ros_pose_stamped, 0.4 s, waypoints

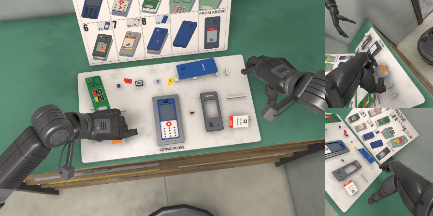R 507 -231 130, 0 0 -100, 94 34 0, 96, tips 15 -12 123, 21 106 124, 4 106 125, -13 107 122, -28 104 102. L 460 148 40, 17 -2 -99, 5 100 -1, 25, tips 17 -19 106, 16 -74 108, 6 -43 69, -10 -41 62, -21 -39 56. Base. Camera 250 44 892, 30 -3 -95, -13 -99 -1
right_pose: {position: {x: 0.5070, y: -0.2309, z: 0.1295}, orientation: {x: 0.573, y: 0.819, z: -0.001, w: 0.001}}
right_gripper: {position: 0.0960}
right_thumb: {thumb_x: 0.0150, thumb_y: -0.0120, thumb_z: 0.1231}
right_index: {index_x: 0.0211, index_y: 0.1056, index_z: 0.1242}
right_middle: {middle_x: 0.0040, middle_y: 0.1063, middle_z: 0.1253}
right_ring: {ring_x: -0.0125, ring_y: 0.1067, ring_z: 0.1216}
right_little: {little_x: -0.0281, little_y: 0.1044, little_z: 0.1022}
left_pose: {position: {x: 0.4604, y: 0.1480, z: 0.0400}, orientation: {x: 0.025, y: 0.996, z: -0.008, w: 0.086}}
left_gripper: {position: 0.0245}
left_thumb: {thumb_x: 0.0167, thumb_y: -0.0193, thumb_z: 0.1063}
left_index: {index_x: 0.0163, index_y: -0.0743, index_z: 0.1077}
left_middle: {middle_x: 0.0061, middle_y: -0.0435, middle_z: 0.0687}
left_ring: {ring_x: -0.0099, ring_y: -0.0410, ring_z: 0.0616}
left_little: {little_x: -0.0214, little_y: -0.0395, little_z: 0.0558}
base: {forward: 0.0000, left: 0.0000, turn_left: 0.000}

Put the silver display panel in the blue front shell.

right_pose: {position: {x: 0.5071, y: -0.2314, z: 0.1292}, orientation: {x: 0.573, y: 0.819, z: -0.001, w: 0.000}}
right_thumb: {thumb_x: 0.0149, thumb_y: -0.0120, thumb_z: 0.1231}
left_pose: {position: {x: 0.4898, y: 0.0575, z: 0.0421}, orientation: {x: 0.013, y: 1.000, z: -0.007, w: 0.019}}
left_gripper: {position: 0.0214}
left_thumb: {thumb_x: 0.0164, thumb_y: -0.0211, thumb_z: 0.1056}
left_index: {index_x: 0.0163, index_y: -0.0717, index_z: 0.1071}
left_middle: {middle_x: 0.0061, middle_y: -0.0435, middle_z: 0.0692}
left_ring: {ring_x: -0.0100, ring_y: -0.0408, ring_z: 0.0616}
left_little: {little_x: -0.0211, little_y: -0.0395, little_z: 0.0557}
base: {forward: 0.0000, left: -0.0002, turn_left: 0.000}
